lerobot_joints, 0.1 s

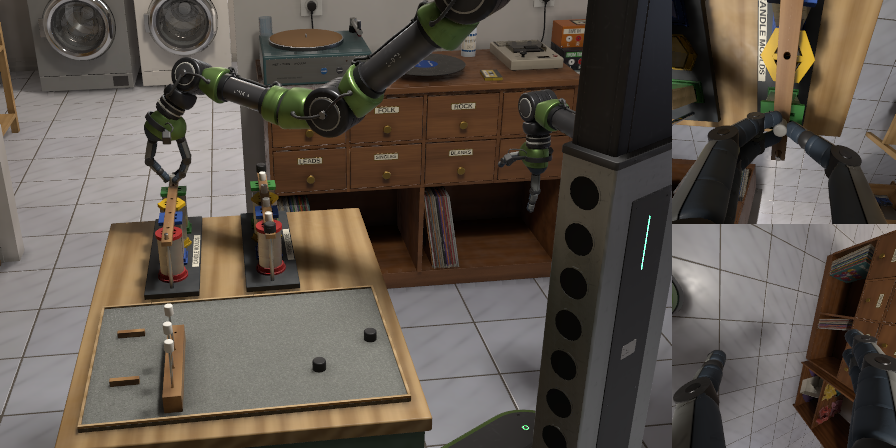R joints 15 -19 112 0 -102 0, 384 -303 820, 50 -13 -86, 83 -22 51, 126, tips 0 -75 146, 12 74 147, -12 74 147. L joints 24 41 59 -24 -67 -143, 679 535 972, -2 1 -100, 52 85 0, 2, tips 0 10 145, 12 -10 146, -12 -9 146. Torso joints 694. Base. Camera -963 1337 1717, 71 -55 -44, -62 -79 -1
{"right_j1.pos": 15.3, "right_j2.pos": -18.8, "right_j3.pos": 111.7, "right_j4.pos": -0.1, "right_j5.pos": -101.8, "right_j6.pos": -0.3, "right_grip.pos": 100, "right_thumb_x.pos": 0.0, "right_thumb_y.pos": -74.9, "right_thumb_z.pos": 145.6, "right_index_x.pos": 11.5, "right_index_y.pos": 73.7, "right_index_z.pos": 146.7, "right_middle_x.pos": -11.5, "right_middle_y.pos": 73.7, "right_middle_z.pos": 146.7, "left_j1.pos": 24.0, "left_j2.pos": 40.8, "left_j3.pos": 58.8, "left_j4.pos": -24.1, "left_j5.pos": -67.4, "left_j6.pos": -142.8, "left_grip.pos": 2, "left_thumb_x.pos": 0.0, "left_thumb_y.pos": 9.8, "left_thumb_z.pos": 144.5, "left_index_x.pos": 11.5, "left_index_y.pos": -10.5, "left_index_z.pos": 146.1, "left_middle_x.pos": -11.5, "left_middle_y.pos": -9.2, "left_middle_z.pos": 145.8, "t1.pos": 694.1, "forward.pos": 0.0, "left.pos": 0.0, "turn_left.pos": 0.0}

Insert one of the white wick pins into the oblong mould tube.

{"right_j1.pos": 15.3, "right_j2.pos": -18.8, "right_j3.pos": 111.7, "right_j4.pos": -0.1, "right_j5.pos": -101.8, "right_j6.pos": -0.3, "right_grip.pos": 100, "right_thumb_x.pos": 0.0, "right_thumb_y.pos": -74.8, "right_thumb_z.pos": 145.6, "right_index_x.pos": 11.5, "right_index_y.pos": 73.6, "right_index_z.pos": 146.8, "right_middle_x.pos": -11.5, "right_middle_y.pos": 73.6, "right_middle_z.pos": 146.8, "left_j1.pos": 24.0, "left_j2.pos": 40.7, "left_j3.pos": 58.0, "left_j4.pos": -24.3, "left_j5.pos": -66.6, "left_j6.pos": -142.4, "left_grip.pos": 0, "left_thumb_x.pos": 0.0, "left_thumb_y.pos": -1.0, "left_thumb_z.pos": 139.5, "left_index_x.pos": 11.5, "left_index_y.pos": 0.3, "left_index_z.pos": 141.3, "left_middle_x.pos": -11.5, "left_middle_y.pos": -1.0, "left_middle_z.pos": 142.3, "t1.pos": 694.1, "forward.pos": 0.0, "left.pos": 0.0, "turn_left.pos": 0.0}
